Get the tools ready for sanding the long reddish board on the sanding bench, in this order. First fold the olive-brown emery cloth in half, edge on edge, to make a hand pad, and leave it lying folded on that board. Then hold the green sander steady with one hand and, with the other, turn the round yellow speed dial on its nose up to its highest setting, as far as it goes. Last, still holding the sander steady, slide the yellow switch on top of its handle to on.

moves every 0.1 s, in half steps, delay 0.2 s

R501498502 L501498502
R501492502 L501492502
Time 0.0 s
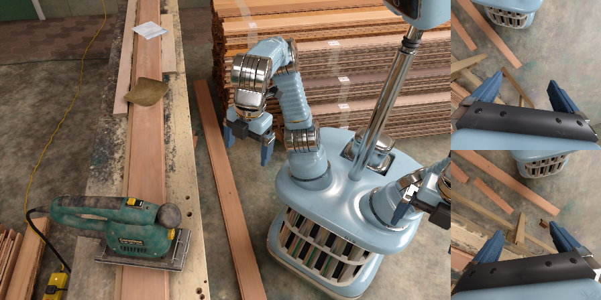C545 R514647393500600500580500440094e539621461 L595640332500600500580500440094e648621376

R501478502e499482498 L501480502e497482499
R502462499e499464498 L501462502e500464500
R503446501e499450498 L503446501e497450499
R503438501e500450494 L502436499e492452496
R501440502e500452494 L500440500e492452496
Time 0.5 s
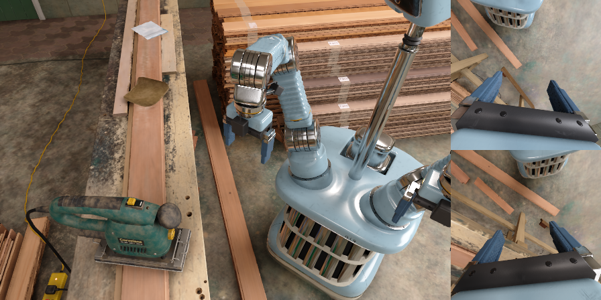C545 R514644393500600500580500440094e539618461 L595637332500600500580500440094e648618376

R500446500e499452496 L501446502e496452500
R501450502e499452498 L501450502e500452500
R501456502e499452503 L503456501e504452500
R503468501e500458506 L503468501e509456501
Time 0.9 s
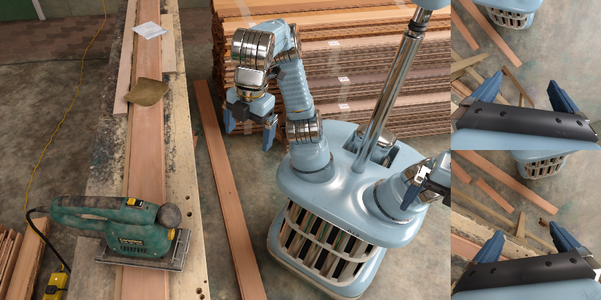C545 R514633393500600500580500440094e539609460 L595626332500600500580500440094e647609375

hold
hold
hold
R501496502
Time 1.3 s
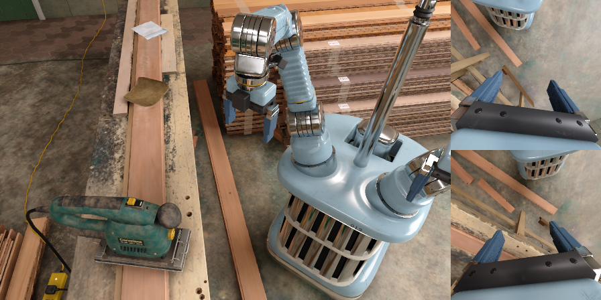C545 R514627393500600500580500440094e539601461 L595620332500600500580500440094e649601376

hold
R501496502500500500460 L499498503500500500460
R491500516498504501460 L485500512500504504460
R478504534494512502460 L466504528497508510460
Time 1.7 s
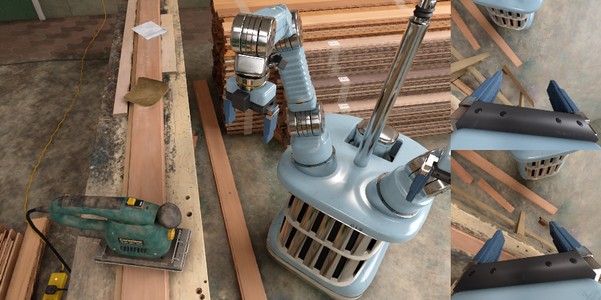C545 R514627393500600500580500440094e539601461 L595620332500600500580500440094e648601376

R460508564491520503460 L437508549495514515460
R444512585488528507465 L414510566493520522460
R434514599486532507500 L400514576495524526460
R431516602486534507500 L398514581493524526466
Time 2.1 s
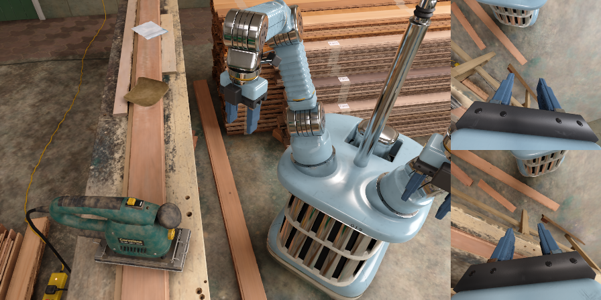C545 R508629400499600496574499433041e540601467 L586622338494600498576504435041e649600377

R431516602485534506500 L396514581493526526500
R431516602485534506500 L394514582493526528500
R433514602486534507500 L395514580495524527500
R433514602488534507500 L395514580495524527500
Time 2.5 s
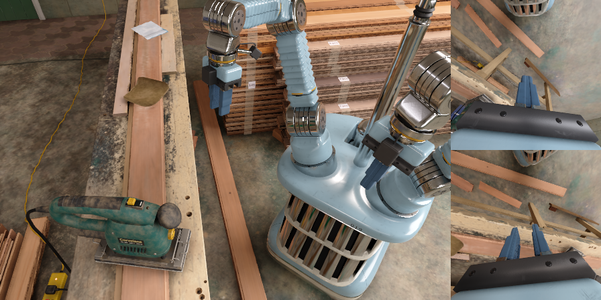C545 R495633419493599487558494419028e544602484 L566625352477597496563511423000e649600380

R433514602488534507500 L395514580493526528500
R433514602488534507500 L398514581493526528500
R433516602486534507500 L398512581493526528500
R433516602486534507500 L398512581495524526500
